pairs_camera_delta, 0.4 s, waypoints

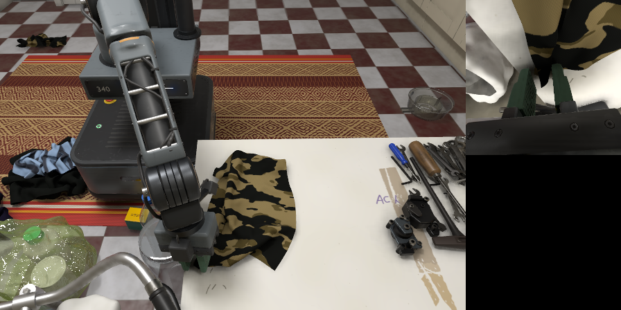R -69 196 587, 12 81 57, 98 1 -22, 24. Camera 983, -1 -69 -73

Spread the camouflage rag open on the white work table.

position x=-6 y=-39 z=-21 rotation rx=+6.2 ry=+4.0 rz=+8.6
